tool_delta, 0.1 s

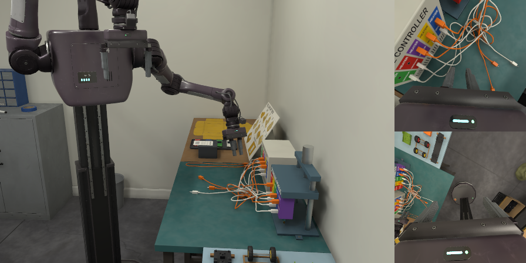R -199 115 935, 0 100 0, -89 0 -45, 110. L 200 561 1475, 16 92 -37, -92 0 -40, 26. Base. Camera 706, 0 29 96, 100 0 0

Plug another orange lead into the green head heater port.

R500501500 L504526507483499537500 B500500500
